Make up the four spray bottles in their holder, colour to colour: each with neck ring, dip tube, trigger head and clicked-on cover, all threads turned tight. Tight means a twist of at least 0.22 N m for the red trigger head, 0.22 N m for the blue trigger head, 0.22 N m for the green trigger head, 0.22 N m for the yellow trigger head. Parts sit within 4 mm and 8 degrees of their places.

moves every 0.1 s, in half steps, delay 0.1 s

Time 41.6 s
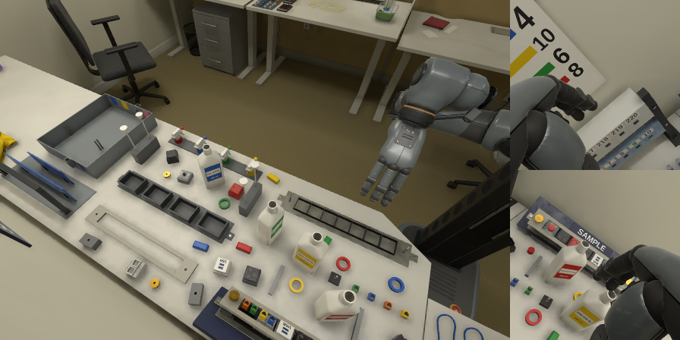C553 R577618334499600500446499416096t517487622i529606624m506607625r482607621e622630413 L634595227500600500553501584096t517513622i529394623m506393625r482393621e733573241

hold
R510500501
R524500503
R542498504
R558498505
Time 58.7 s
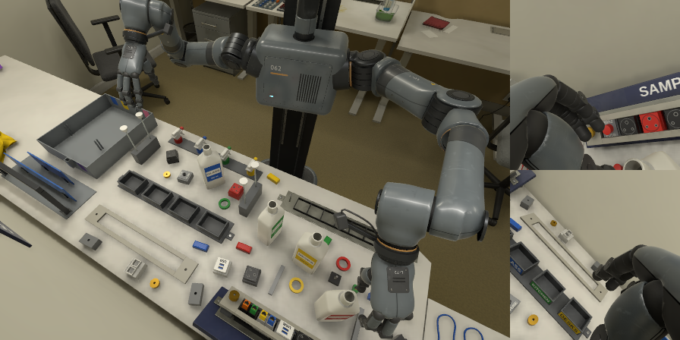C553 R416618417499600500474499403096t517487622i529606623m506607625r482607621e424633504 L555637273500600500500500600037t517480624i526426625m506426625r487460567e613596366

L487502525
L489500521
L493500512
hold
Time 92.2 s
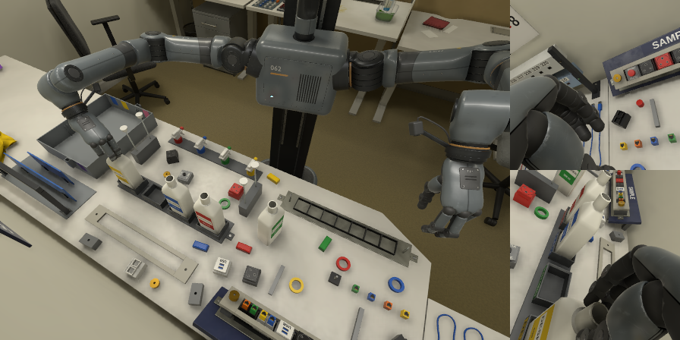C553 R387649383498600499572501430022t516527624i525566624m506565625r486543557e411611473 L593621312500600500507500600038t517481624i526426625m506426624r487460566e651586404

Rt500493500i501507500m500509500r500499505
Rr500499505
Rr500499505
Rr500499505
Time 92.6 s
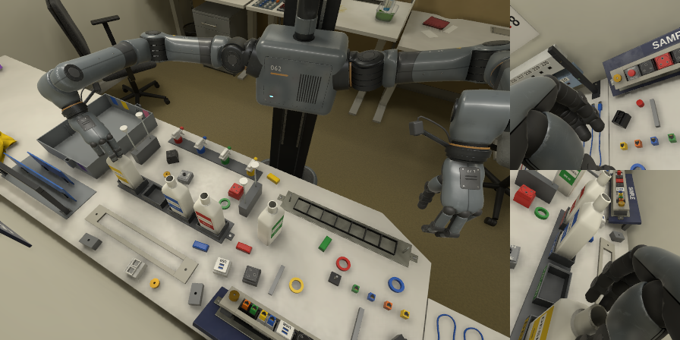C553 R387649383498600499571501430037t516520624i526573624m506574625r487542562e411611473 L593621312500600500507500600038t517481624i526426625m506426624r487460566e651586404

Rr500499504
hold
Rt501500500
R500496500
R500480500e500486498
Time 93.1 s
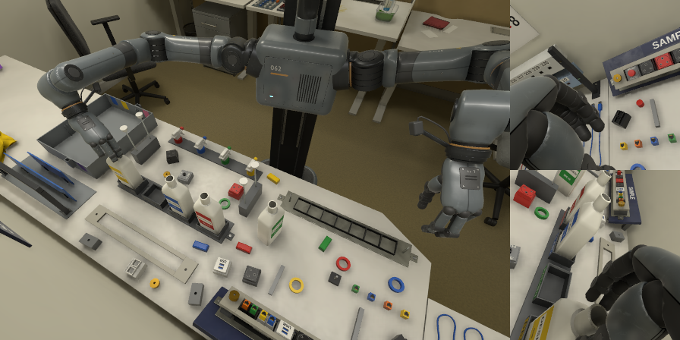C553 R387649383498600499571501430038t516519624i526574625m506574625r487541566e411611473 L593621312500600500507500600038t517481624i526426625m506426624r487460566e651586404

R504460498
R529442488500492500500
R557436479500482500500
R574438472500478500500
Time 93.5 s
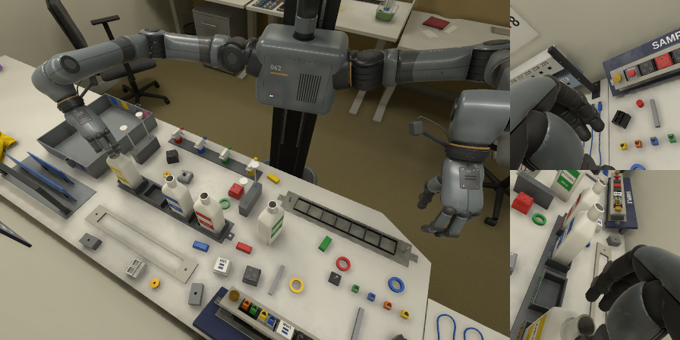C553 R389641382498600499573501432038t517519624i526574625m506574625r487541566e411608472 L593621312500600500507500600038t517481624i526426625m506426624r487460566e651586404

R584446467500476500500
R588452467500478498500
R588456465500478498500
R590464465500478498500e499504452
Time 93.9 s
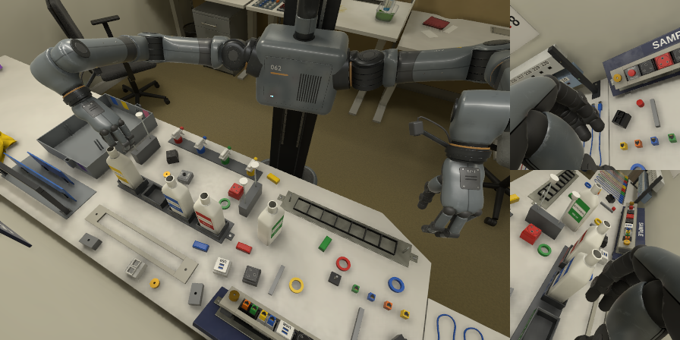C553 R407629375498600499584501445038t517519624i526574624m506574625r487541566e411609466 L593621312500600500507500600038t517481624i526426625m506426624r487460566e651586404

R594470465500478498500
R596480464500478500500
R598492462500478500500
R598504462500478498500
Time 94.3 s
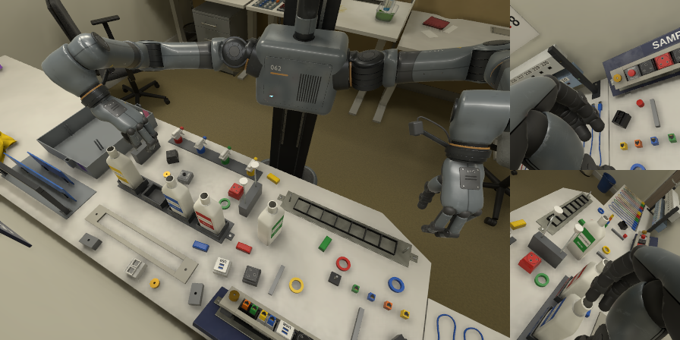C553 R427622368498600499592501460038t517519624i526574624m506574625r487541566e411611454 L593621312500600500507500600038t517481624i526426625m506426624r487460566e651586404

R596512464500478498500
R596516464500478498500
R596516464500478498500
R598516464500478500500e526510432
